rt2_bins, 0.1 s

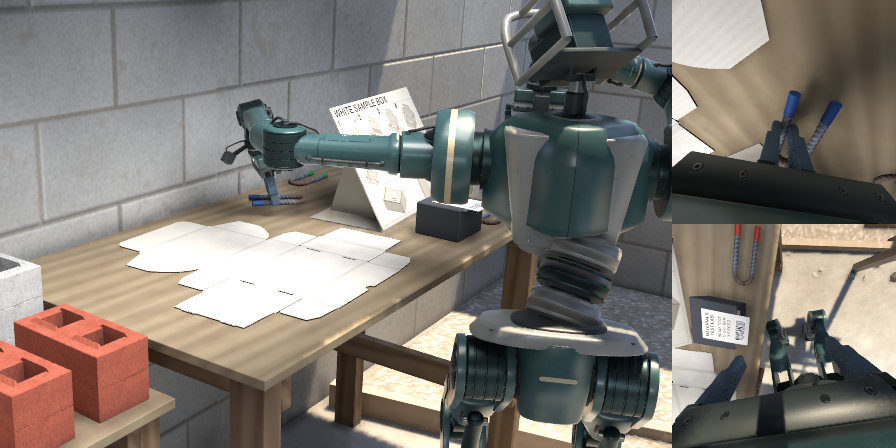R 285 42 1004, 0 0 -100, 0 -100 0, 110. L 338 624 821, 11 -23 -97, 91 42 0, 11. Base. Camera -1630 186 1398, 94 14 -30, 16 -99 4

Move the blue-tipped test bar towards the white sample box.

0 128 128 128 128 128 128 0 121 126 128 128 128 113 255 128 128 128
